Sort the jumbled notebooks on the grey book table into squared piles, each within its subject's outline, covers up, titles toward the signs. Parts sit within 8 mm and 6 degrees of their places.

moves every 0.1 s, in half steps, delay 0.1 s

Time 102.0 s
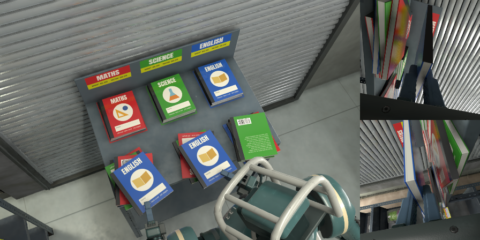C564 R545833355411501545501600500012e659821294 L476828324475502597500400501012e522808206

R496486500
hold
hold
R500494526502514494500
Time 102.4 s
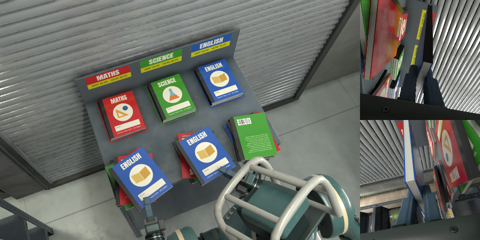C564 R543828356410500545500600500012e659821296 L475823325475501597500400501012e519808205

R501490552504526486500
R503484574502534482500
R507482590496538480500
R511480604490540480500
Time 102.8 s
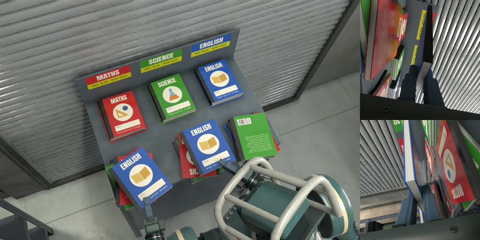C564 R544827365419508559510600500012e652825294 L475823325475501597500400501012e519808205

R513478610486536480500
R517476616484528482500
R519478620480522486500e451514617
R521480622478512490500e467496628
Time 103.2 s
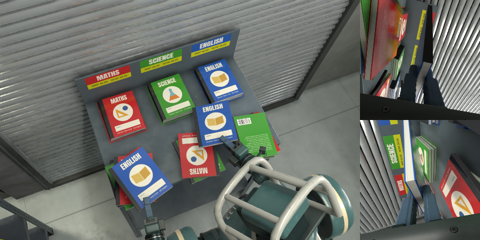C564 R546822389440527575524596485012e638833308 L475824325475501597500400501012e519808205

R521478622476502494500e484476634
R521480620478492500500e507458628
R523484616478486506500e519448612
R525490612482482512500e527444588
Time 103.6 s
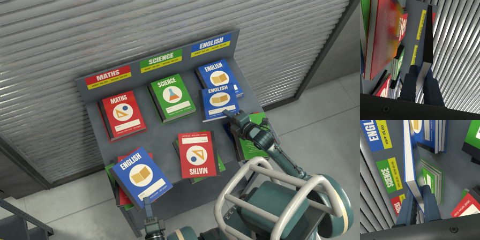C564 R550819415444544570529590466012e634829336 L475824325475501597500400501012e519808205

R525494604488480520500e525448566
R527504594498482526500e517464544
R527512586506488526500e506480526
R523522574512496522500
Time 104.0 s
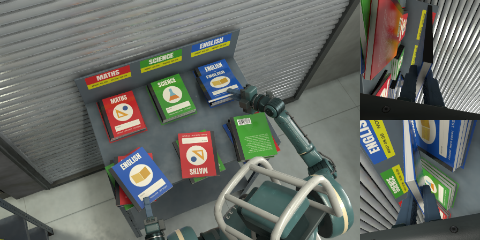C564 R555818438428543555523589461012e639818352 L475824325475501597500400501012e519808205

R515524558516502518500
R508520532512504512500
R504508510
hold
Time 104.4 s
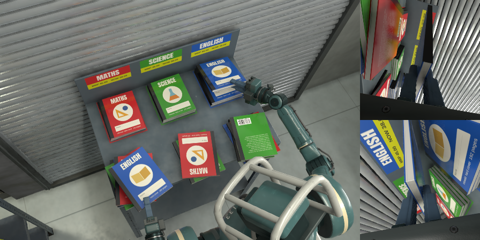C564 R559822451423528557511594468012e637817354 L475824326475501597500400501012e519808205

hold
hold
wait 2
R498498498
hold
